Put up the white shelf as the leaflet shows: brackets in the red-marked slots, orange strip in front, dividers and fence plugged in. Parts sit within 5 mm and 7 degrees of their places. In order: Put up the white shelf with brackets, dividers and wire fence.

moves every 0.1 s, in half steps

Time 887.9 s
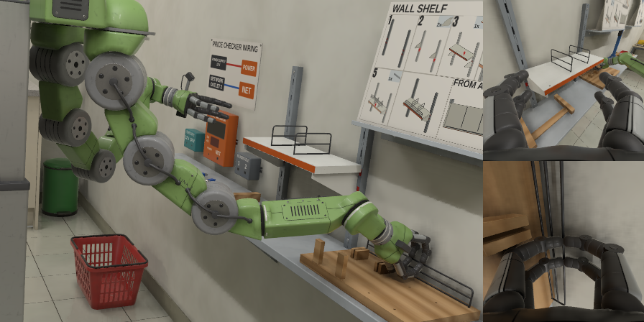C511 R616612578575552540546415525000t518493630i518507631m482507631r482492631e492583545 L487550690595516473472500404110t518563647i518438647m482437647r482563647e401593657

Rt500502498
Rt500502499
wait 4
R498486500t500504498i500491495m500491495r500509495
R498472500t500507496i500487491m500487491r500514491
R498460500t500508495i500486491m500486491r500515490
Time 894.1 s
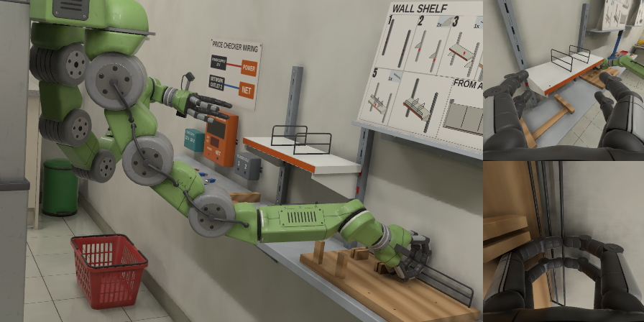C511 R617613578579545542540411522000t518492630i518507630m482507630r482492630e490584545 L487550690595516473472500404110t518563647i518438647m482437647r482563647e401593657

R496498499
hold
hold
R498484498t500505497i500492495m500493496r500508495
R498470500t500508495i500487492m500488493r500513492
R500462500t500509494i500486491m500487492r500514491
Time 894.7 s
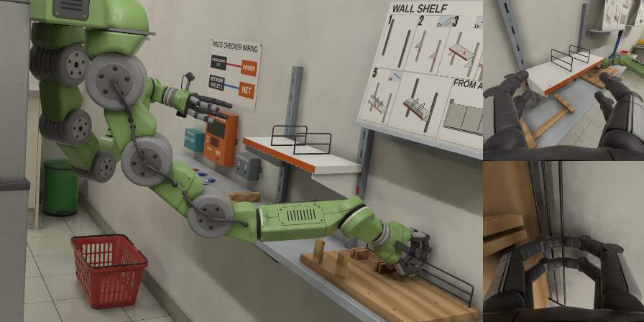C511 R616610578579546542540411522000t518492630i518507630m482507630r482492630e490584545 L487550690595516473472500404110t518563647i518438647m482437647r482563647e401593657

R500464500
R498476498i500486490r500515490
hold
hold
hold
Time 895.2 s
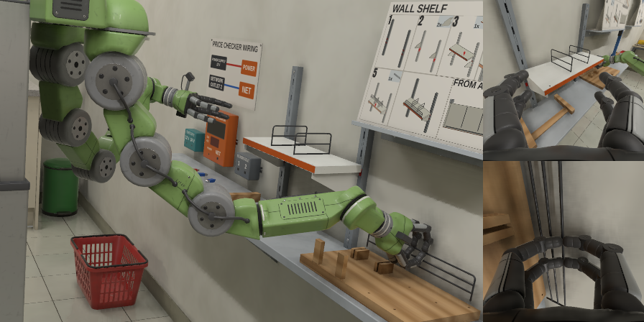C511 R617605578579546542540411522000t518492630i518506630m482507630r482492630e490584545 L487550690595516473472500404110t518563647i518438647m482437647r482563647e401593657

R480468490
R457438480
R440420475
R430414477502500500500
R427414480e464514493
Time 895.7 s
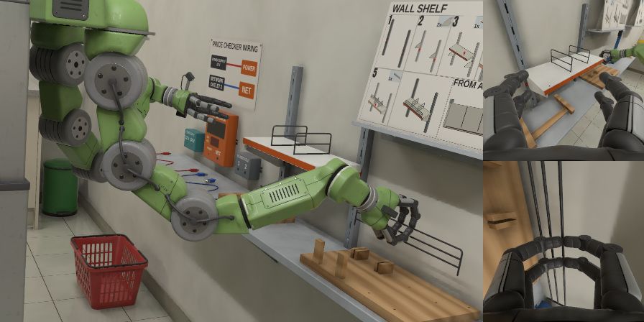C511 R605590573579545542540411521000t518492630i518506630m482507630r482492630e482586543 L487550690595516473472500404110t518563647i518438647m482437647r482563647e401593657

R427416480502500498500e468510492
R427418482e470504494
R425416482e476498493
R423416481500498500500
R423416483
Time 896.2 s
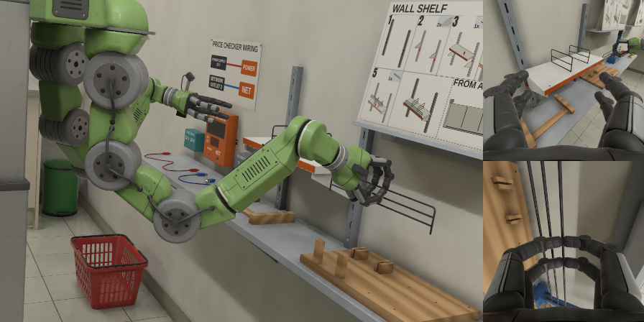C511 R583565568580543542538410520000t518492630i518506630m482507630r482492630e474588541 L487550690595516473472500404110t518563647i518438647m482437647r482563647e401592657

R423418493500500498500
R422422507
R421434534502498500500
R426448560
R436466580
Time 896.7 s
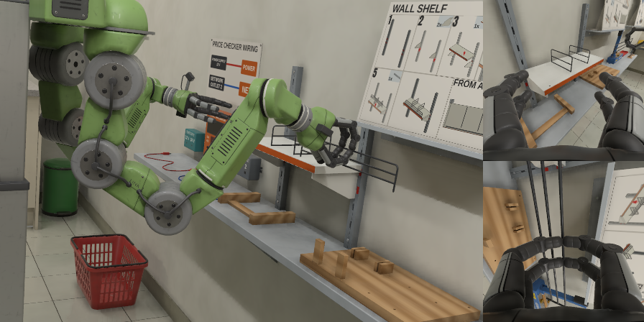C511 R563548576580542542537409520000t518492630i518506630m482507630r482492630e469585543 L487550690595516473472500404110t518563647i518438647m482437647r482563647e401592657

R445480594500500500500
R453490601
R457494602e489502545
R459498602e493504546
R459498602502498500500e493502548 Le503502504
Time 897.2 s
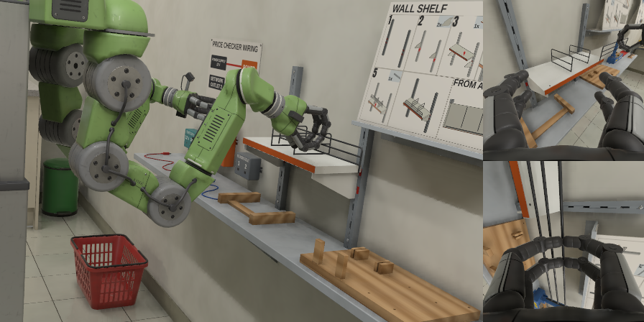C511 R551547604580542542537409520000t518492630i518506630m482507630r482492630e465585555 L487550690595516473472500404110t518563647i518438647m482437647r482563647e402593658

R457496602
R459496602
R459498602
R459498600
R458498598
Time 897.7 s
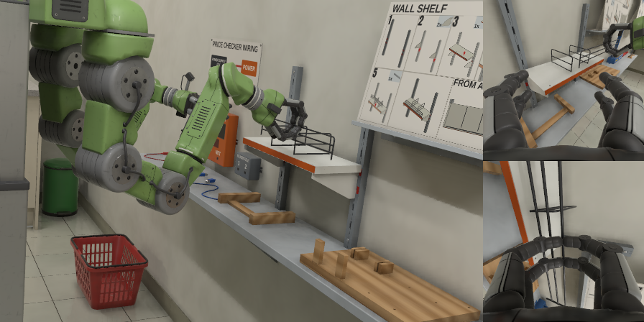C511 R540546633580542542537409519000t518492630i518506630m482507630r482492630e462583569 L487550690595516473472500404110t518563647i518438647m482437647r482563647e402593658

R462496595502498498500
R466496584
R471498571
R478506555
R487516539
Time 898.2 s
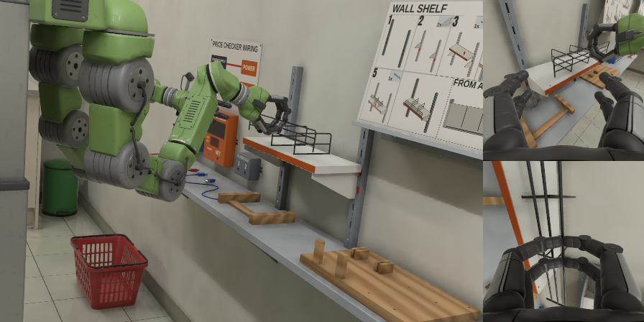C511 R532547653581541543536409519000t518492630i518506630m482507630r482492630e458579580 L487550691595516473472500404110t518563647i518438647m482437647r482563647e402593658

R500526522
R508532509
R506520501
R500506498
hold
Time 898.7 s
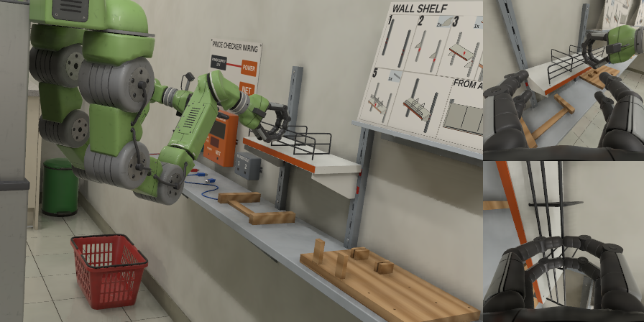C511 R533553656580541543536409519000t518492630i518506630m482507630r482492630e458581580 L487550690595516473472500404110t518563647i518438647m482437647r482563647e402593658

hold
hold
hold
R501498494
hold
hold
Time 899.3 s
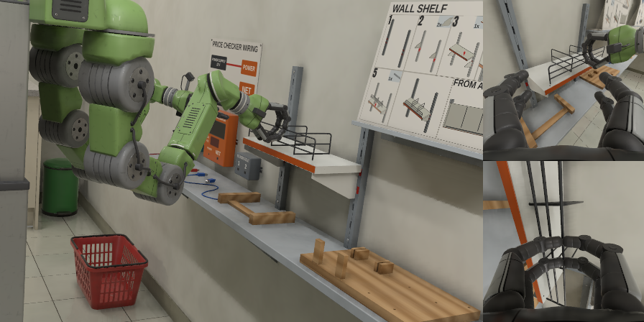C511 R533553656580541543536409519000t518492630i518506630m482507630r482492630e458581579 L487550691595516473472500404110t518563647i518438647m482437647r482563647e402593658

R499498496500502500500
hold
hold
hold
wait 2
R499500496503500495500
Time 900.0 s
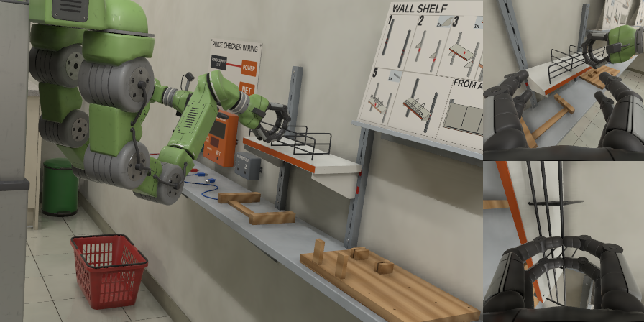C511 R533552656581540543536408519000t518492630i518506630m482507630r482492630e458581580 L487550691595516473472500404110t518563647i518438647m482437647r482563647e402593658

R499502496507498493500
R499504496505498495500
R499506496
R499506496
R499506496
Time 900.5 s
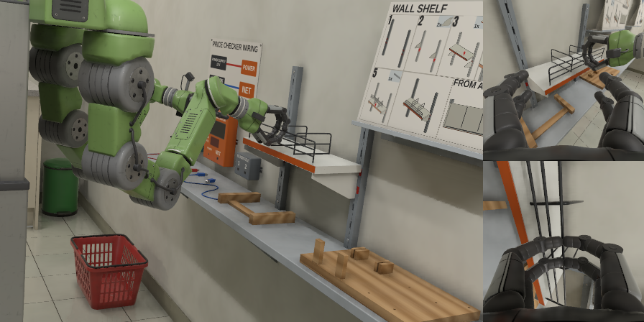C511 R533554655582537544533407517000t518492630i518506630m482507630r482492630e456583577 L487550691595516473472500404110t518563647i518438647m482437647r482563647e402593658

R500506498
R500504498t500510493r500514491
R500502498
hold
R499500496
